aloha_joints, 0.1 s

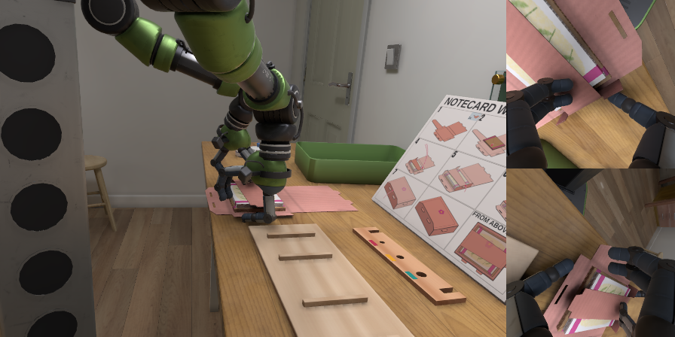R joints -28 -17 84 -4 -72 -82, 237 -52 19, -27 52 -81, -25 77 58, 44, tips 0 -31 129, 12 31 130, -12 30 130. L joints -29 -2 72 -21 -93 -40, 356 93 17, 5 -15 -99, -29 94 -16, 45, tips 0 31 130, 12 -30 131, -12 -31 131. Torso joints 816. Base. Camera -198 -629 307, 62 74 -26, 78 -63 5
[-0.512, -0.043, 1.259, -0.362, -1.623, -0.701, 0.35, 0.000, 0.031, 0.130, 0.012, -0.030, 0.131, -0.012, -0.031, 0.131, -0.485, -0.295, 1.465, -0.064, -1.260, -1.437, 0.35, 0.000, -0.031, 0.129, 0.012, 0.031, 0.130, -0.012, 0.030, 0.130, 0.816, 0.000, 0.000, 0.000]

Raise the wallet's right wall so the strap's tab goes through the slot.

[-0.521, -0.020, 1.205, -0.366, -1.619, -0.683, 0.38, 0.000, 0.030, 0.129, 0.012, -0.038, 0.134, -0.012, -0.033, 0.135, -0.494, -0.283, 1.460, -0.061, -1.268, -1.431, 0.36, 0.000, -0.032, 0.130, 0.012, 0.030, 0.130, -0.012, 0.031, 0.131, 0.815, 0.000, 0.000, 0.000]
